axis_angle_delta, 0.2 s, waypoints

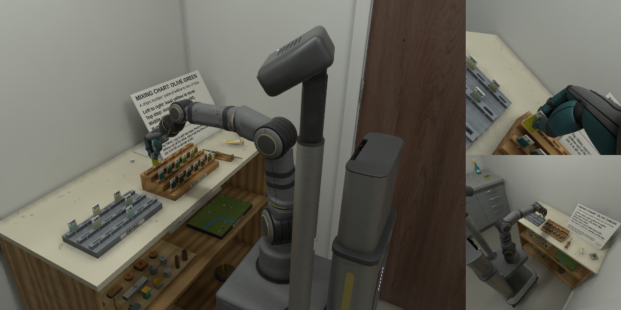R 521 -7 964, 12 0 -99, 99 0 12, 0, tips 13 35 104, 18 44 105, 4 43 106. Base. Camera -280 794 1535, 47 -75 -46, -86 -51 -3

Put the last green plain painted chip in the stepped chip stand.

position: 0.5 -7.0 0.5; rotation: -0.98 0.04 -0.21 0.2; thumb: 0.5 3.3 -2.0; index: -0.2 -2.1 -1.2; middle: 0.0 -1.4 -0.8
